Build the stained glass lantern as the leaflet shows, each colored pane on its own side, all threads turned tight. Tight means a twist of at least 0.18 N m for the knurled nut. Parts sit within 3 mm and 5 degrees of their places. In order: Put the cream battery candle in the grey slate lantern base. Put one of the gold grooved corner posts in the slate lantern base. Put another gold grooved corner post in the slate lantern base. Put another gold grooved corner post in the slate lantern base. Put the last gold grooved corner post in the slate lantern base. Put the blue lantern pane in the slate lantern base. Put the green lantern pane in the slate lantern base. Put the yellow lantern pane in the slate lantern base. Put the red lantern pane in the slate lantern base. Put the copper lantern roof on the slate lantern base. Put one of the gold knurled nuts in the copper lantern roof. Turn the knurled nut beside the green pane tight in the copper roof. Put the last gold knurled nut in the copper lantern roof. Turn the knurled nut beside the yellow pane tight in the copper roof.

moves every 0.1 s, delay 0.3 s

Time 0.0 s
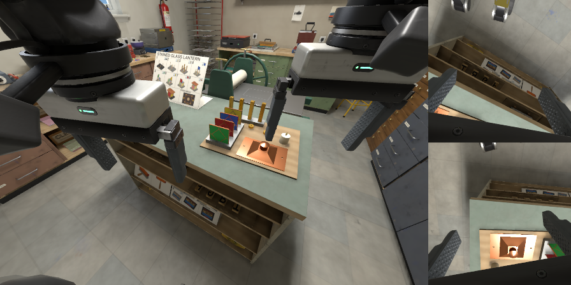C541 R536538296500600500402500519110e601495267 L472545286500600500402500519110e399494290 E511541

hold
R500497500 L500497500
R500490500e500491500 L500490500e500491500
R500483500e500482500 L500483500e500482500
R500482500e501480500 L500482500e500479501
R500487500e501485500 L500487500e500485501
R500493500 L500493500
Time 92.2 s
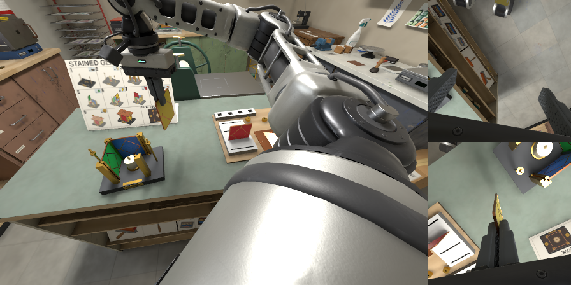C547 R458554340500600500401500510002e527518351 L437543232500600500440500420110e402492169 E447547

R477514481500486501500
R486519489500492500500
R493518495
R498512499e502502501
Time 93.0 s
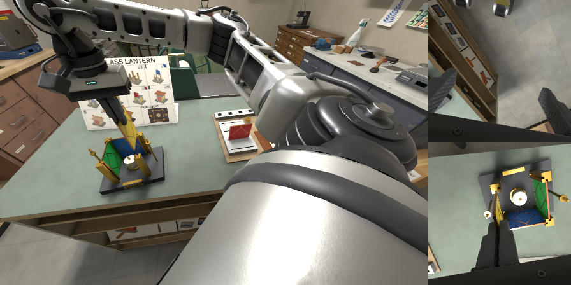C547 R438559325500600500404500472002e506518347 L437543232500600500440500420110e402492169 E447547

R500501500
R500504499
R500505499
R500505500
R500505500
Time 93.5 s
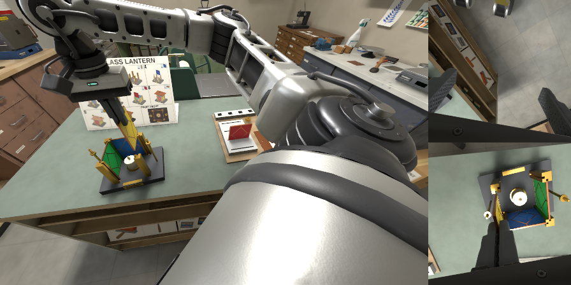C547 R438560325500600500404500472002e506518347 L437543232500600500440500420110e402493169 E447547

R500506500
R500505500
R500505500
R500505500
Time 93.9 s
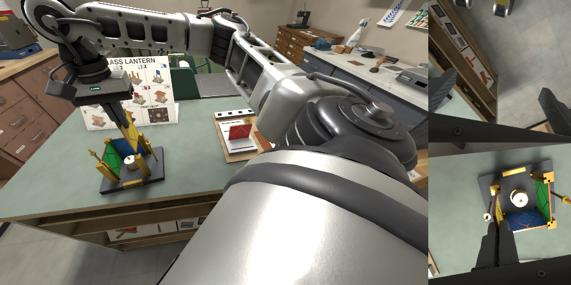C547 R438562324500600500404500472002e506520347 L437543232500600500440500420110e402493169 E447547

R500505500
R500504500
R500504500
R500503500
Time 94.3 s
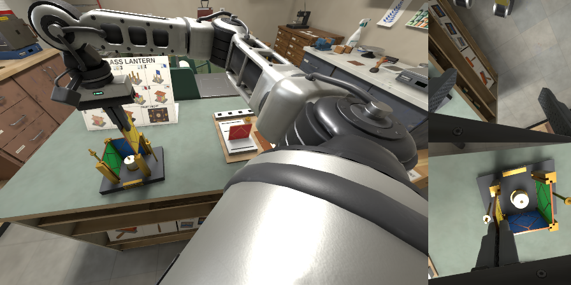C547 R438565325500600500404500472002e506521348 L437543232500600500440500420110e402493169 E447547

hold
hold
hold
R500510500
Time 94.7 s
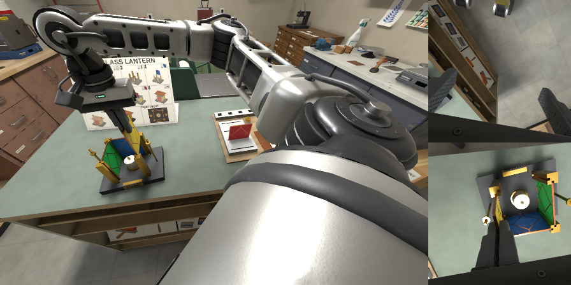C547 R438566325500600500404500472002e506521348 L437543232500600500440500420110e402493169 E447547

R500521500
R501528501
R501530500
R501529500
R500526500
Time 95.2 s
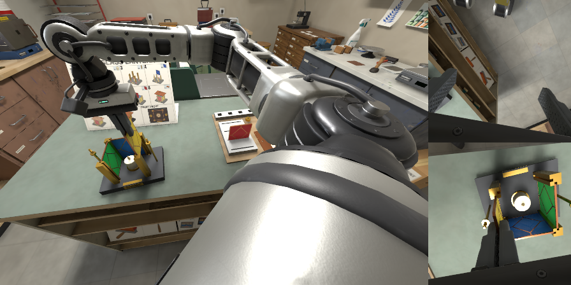C547 R438570325500600500404500472002e506523348 L437543232500600500440500420110e402493169 E447547

R500522500
R500518500
R500513500
R500510500500500500514
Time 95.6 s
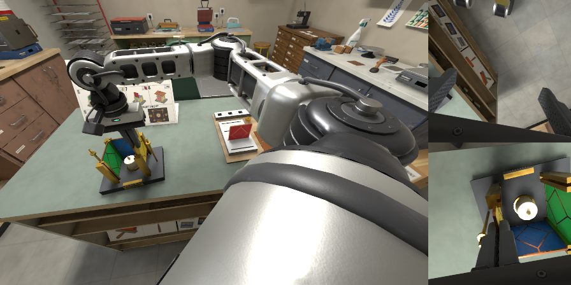C547 R439583325500600500404500472002e507529348 L437543232500600500440500420110e402493169 E447547

R500506500
hold
hold
hold
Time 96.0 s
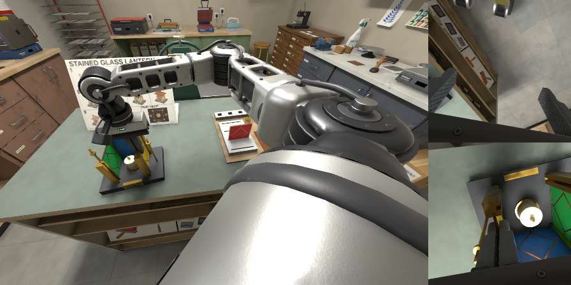C547 R439589325500600500404500472003e507532348 L437543232500600500440500420110e402493169 E447547

hold
R500489500
R501477500
R504467500
R509464500500501500506
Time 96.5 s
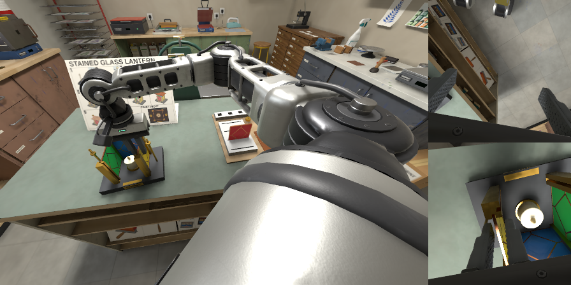C547 R439589325500600500404500472016e507532348 L437543232500600500440500420110e402493169 E447547

R522465500500507500500
R536470501500514500500e533484507
R547481504500521500500
R553493506500526499500
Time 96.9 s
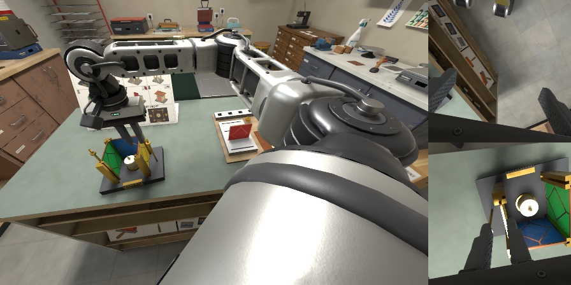C547 R442575325500600500403500474022e509527349 L437543232500600500440500420110e402493169 E447547

R555503508500530499500
R554509511500532499500
R552512514499533500500
R550513517499534500500
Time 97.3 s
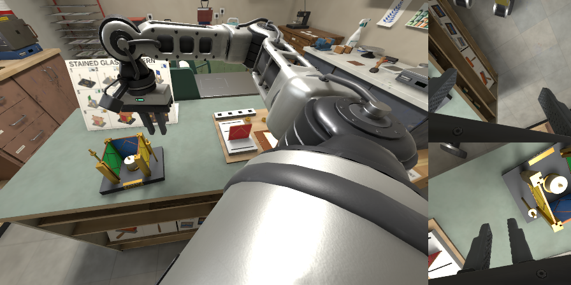C547 R462569327500600500400500506022e526523352 L437543232500600500440500420110e402493169 E447547

R549514520500535499500
R548514522500534499500
R546513525500533499500
R545513527500532499500
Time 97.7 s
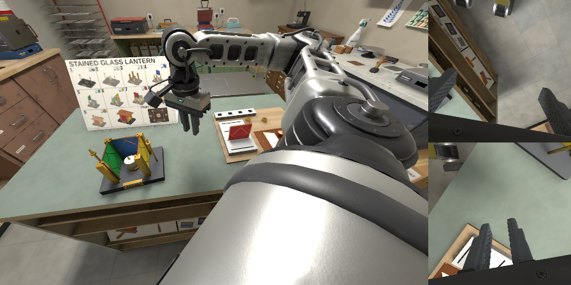C547 R484574333499600500415499553022e551527349 L437543232500600500440500420110e402493169 E447547

R543513529500530500500
R540513530500527500500
R534511529500522499500e522503481
R527509525500518499500e514505486 Le500502500
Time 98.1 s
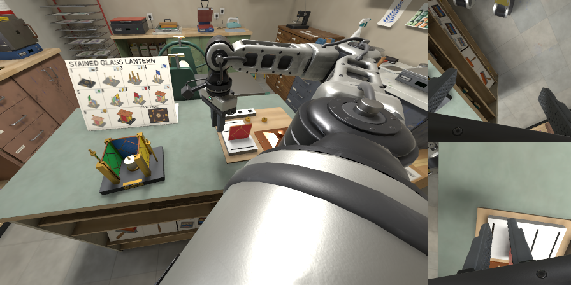C547 R503579344500600500451500587022e573529338 L437543232500600500440500420110e402493169 E447547

R521506521501510500500
R516505516501504500500
R509503509
R502501503
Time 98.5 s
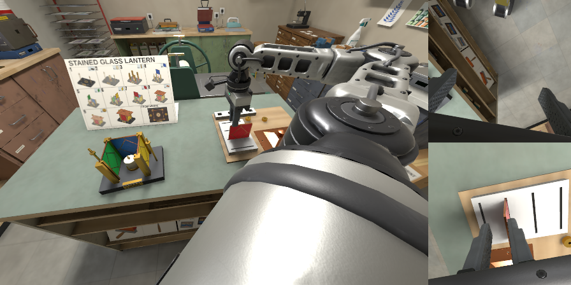C547 R518583357500600500480500598022e585530328 L437542232500600500440500420110e402492169 E447547

hold
hold
R500506499
R500512499
R500515499
